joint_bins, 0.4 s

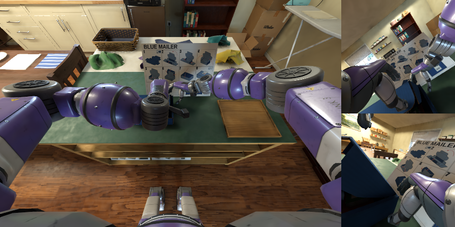R joints 86 25 -115 61 -8 18 111, 553 -13 56, -8 41 -91, 73 64 23, 70, tips 15 5 124, 21 90 125, 4 90 125, -12 90 121. L joints 79 31 -95 130 2 -101 96, 432 29 204, 41 1 -91, -91 -3 -41, 65, tips 15 -7 124, 21 -86 126, 4 -86 125, -12 -87 122. Torso joints 515. Base. Head 0 57. Camera 101 0 577, 54 0 -84, 0 -100 0

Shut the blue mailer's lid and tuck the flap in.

129 137 126 149 127 116 127 186 128 128 128 128 128 128 128 128 128 128 128 128 120 128 119 125 116 130 134 175 128 128 128 128 128 128 128 128 128 128 128 128 128 128 128 128 128 128
